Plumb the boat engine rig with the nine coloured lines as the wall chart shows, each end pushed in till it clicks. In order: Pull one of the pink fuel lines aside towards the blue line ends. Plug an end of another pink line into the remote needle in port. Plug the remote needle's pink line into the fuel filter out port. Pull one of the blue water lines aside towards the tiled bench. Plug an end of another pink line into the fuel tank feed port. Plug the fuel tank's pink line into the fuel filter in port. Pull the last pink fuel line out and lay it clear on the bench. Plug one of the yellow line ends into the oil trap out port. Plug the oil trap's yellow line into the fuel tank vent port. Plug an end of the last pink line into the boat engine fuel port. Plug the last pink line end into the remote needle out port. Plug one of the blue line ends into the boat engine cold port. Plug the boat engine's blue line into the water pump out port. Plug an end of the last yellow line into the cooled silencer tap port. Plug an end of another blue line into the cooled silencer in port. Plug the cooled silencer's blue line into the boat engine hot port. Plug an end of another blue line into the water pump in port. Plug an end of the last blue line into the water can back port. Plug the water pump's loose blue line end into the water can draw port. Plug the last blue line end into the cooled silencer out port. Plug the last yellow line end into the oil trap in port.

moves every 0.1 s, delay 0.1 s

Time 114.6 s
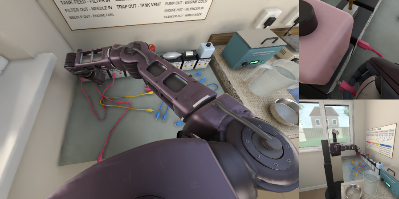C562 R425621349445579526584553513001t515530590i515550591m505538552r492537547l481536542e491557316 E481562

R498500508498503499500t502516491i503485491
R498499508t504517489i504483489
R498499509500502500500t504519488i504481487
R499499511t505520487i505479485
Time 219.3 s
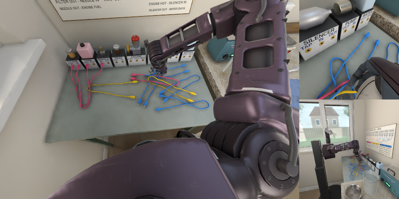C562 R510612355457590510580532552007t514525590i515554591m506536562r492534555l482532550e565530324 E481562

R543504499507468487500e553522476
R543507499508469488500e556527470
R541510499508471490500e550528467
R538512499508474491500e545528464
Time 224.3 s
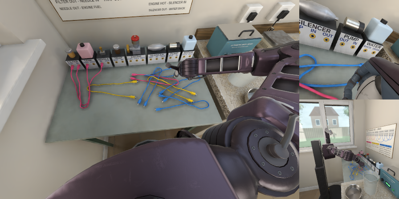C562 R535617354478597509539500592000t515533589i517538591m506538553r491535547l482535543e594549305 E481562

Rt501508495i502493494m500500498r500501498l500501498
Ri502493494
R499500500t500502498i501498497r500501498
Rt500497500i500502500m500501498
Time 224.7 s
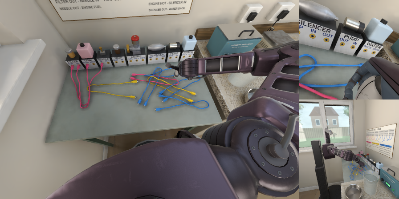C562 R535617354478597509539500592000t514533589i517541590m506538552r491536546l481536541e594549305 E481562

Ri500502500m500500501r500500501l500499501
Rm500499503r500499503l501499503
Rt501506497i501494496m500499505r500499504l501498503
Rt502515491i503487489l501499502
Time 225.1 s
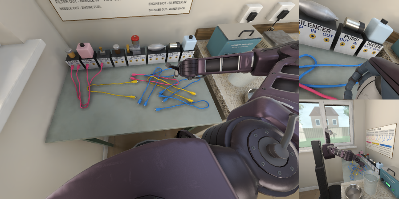C562 R535617354478597509539500592000t515532588i516541590m506537554r492535548l482534544e594549305 E481562

R498489498501497503500t503518487i504484485m500500501r499500500
R495468494504491510500t503515491i504487489m500500498r500501498l500501498
R492451490506486517500t502510494i503490493
R491443488506483520500t501505497i502495497m500500498r500501498
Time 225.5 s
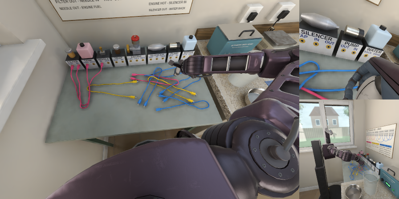C562 R533607352465593510529500596000t515533588i517541589m506537554r492536548l482535543e600548297 E481562

R491443489505483519500t500499500i501500500m500500498r500501498l500501498
R491445490503485516500t500498501i500502501m500501498l500501499
R491447491502486513500m500500501r500499501l500500501
R491449491501487510500t500502499i500498499m500500503r500499503l501499503
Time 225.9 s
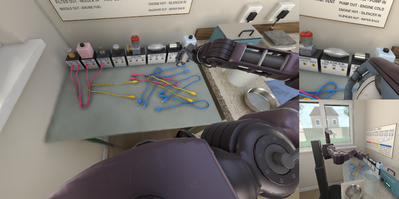C562 R529587349445583506511500599000t514531589i517542590m506538552r492537546l482536542e606548286 E481562

R492451492500488506500t502511494i503490493m500499504r500499503
R492452492500488503500t503518488i504484487m500500502
R492453492500489501500m500500498r500500499l500500499
R492454492499490500500t502512492i503489492r500501498
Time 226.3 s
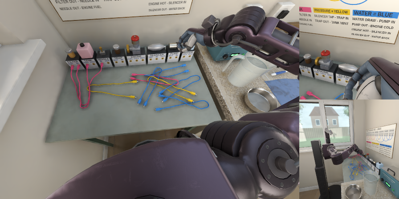C562 R526565345439579496492499600000t515532588i517541589m506537555r492535549l482535544e607546284 E481562

R492454492499490500500t501508495i502493495l500500498
R492454491500490500500t500502498i501498498m500500498r500501498
R492453491500490500500t500498500i500502501m500500498l500501498
R493454492500490500500i500502501m500501500r499500500l500501500e491483513
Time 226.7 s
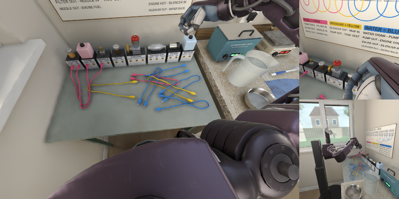C562 R524546341440579487479500598000t514532588i517541589m506537552r492537547l482535542e605542289 E481562

R493462493500492500500m499500503r500499502l500500502e493483510
R496479496500495500500t501507497i501494496m499500504r500499503l501499503
R498493498t502515491i503486489r500499502
Rt503519488i504484486m501500500r499500500
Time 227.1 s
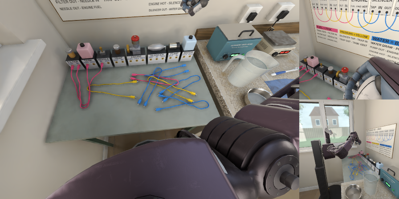C562 R522536339441579483471500596000t515532588i517541589m505537555r492536549l482535544e603537292 E481562

Rt503515491i504487490m500500498r500501498l500500498
Rt502510494i503491494
Rt501505497i502495497m500500498r500501498
R501511502500501499500t501503498i502497498r500500499
R505533506501504496500t500497500i500505501m500500502r500500501l500500501
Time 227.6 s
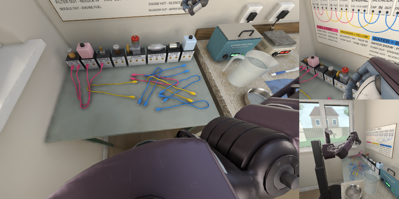C562 R523537340442579483471500596000t515532589i517541589m506537553r492536547l482534542e603537292 E481562

R509552509502506493500t500490501i499514502m500500505r500499504l500499504
R511560510502506491500t499487503i496517503m500499509r500498505l501498507
R512561509502506491500t499491501i497512501
R511559509502506491500r500500502
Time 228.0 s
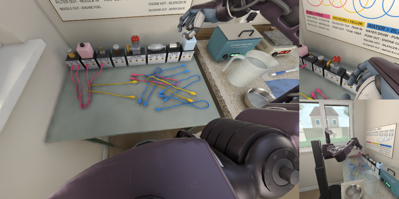C562 R527560344449585489479500598013t514521590i515557592m506536561r492534552l482532548e606544287 E481562

R510555509502505492500i499501500r500500502l500500501
R509552508502505492500l500500501
R508548507501505493500t501501501i500499500r500500502
R508543507501505493500
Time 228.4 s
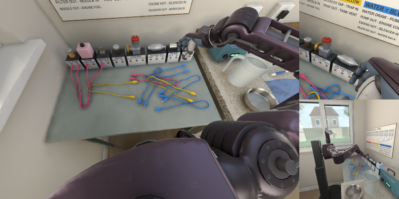C562 R531579347457590494485500599014t514520590i514558592m506536562r492535554l482532550e607546285 E481562

R507540507501504494500r500500501
R507538507501504494500t500501500i500499500r500499501
R506537506500504494500
R506535506500504494500
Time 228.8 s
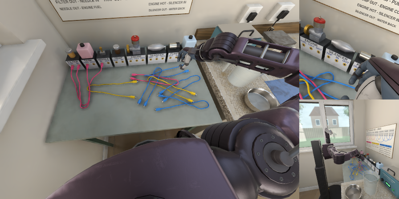C562 R535597350465594497492500600012t515522591i514557592m506536562r492534555l482532550e606548287 E481562

R506535506501503494500
R506536506501503495500
R506536506501504495500
R506536506500504494500e493503515
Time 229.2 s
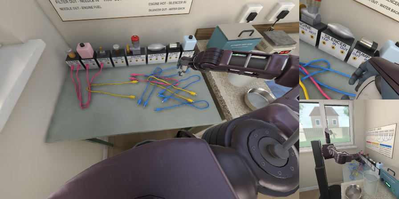C562 R538610353471596499495500600012t514522591i514557592m506536562r492534556l482532550e604549290 E481562

R505529505500503495500e492502514
R502515502e495500508
hold
hold
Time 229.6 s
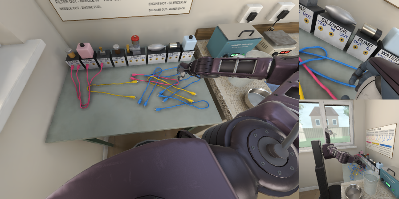C562 R540619354476597500499500600012t514522591i514557592m506536562r492534556l482532550e601550295 E481562

hold
R492509499
R485518499
R484522498
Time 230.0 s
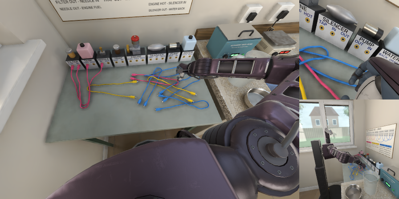C562 R537623354476597500499500600012t514522591i514557592m505536562r492534556l482532550e599550298 E481562

R489519499
R494516499
R497513499
R499508499
